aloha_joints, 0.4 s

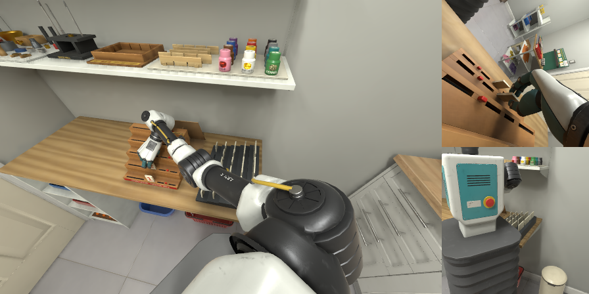R joints 55 3 47 49 -102 -122, 608 -126 113, 34 26 -90, -53 85 4, 12, tips 15 34 124, 24 61 126, 6 61 125, -10 43 57, -22 41 51. Torso joints 441. Base. Head -45 46. Camera 51 -60 686, 49 -49 -72, -70 -71 0
[0.953, 0.057, 0.817, 0.851, -1.783, -2.137, 0.12, 0.015, 0.034, 0.124, 0.024, 0.061, 0.126, 0.006, 0.061, 0.125, -0.010, 0.043, 0.057, -0.022, 0.041, 0.051, 0.441, 0.000, 0.000, 0.000, -0.781, 0.798]

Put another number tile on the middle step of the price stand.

[0.946, 0.056, 0.841, 0.854, -1.794, -2.123, 0.14, 0.015, 0.033, 0.125, 0.023, 0.061, 0.126, 0.006, 0.060, 0.125, -0.010, 0.041, 0.065, -0.021, 0.040, 0.058, 0.441, 0.000, 0.000, 0.000, -0.779, 0.798]
